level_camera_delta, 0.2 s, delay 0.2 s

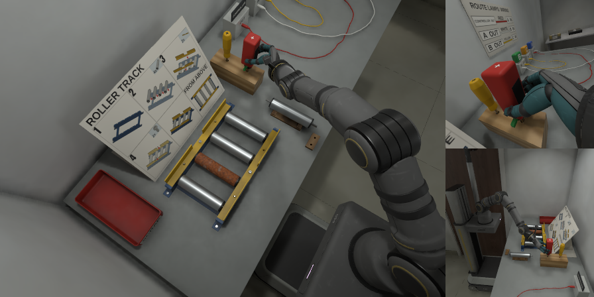R 96 660 574, -76 49 42, 50 3 87, 38, tips 14 12 106, 19 62 107, 3 62 106. Base. Camera 813, 0 94 35, 100 0 0

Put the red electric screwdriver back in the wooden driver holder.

R500500500500500500543t499478497i501526498m503527499 B500500500
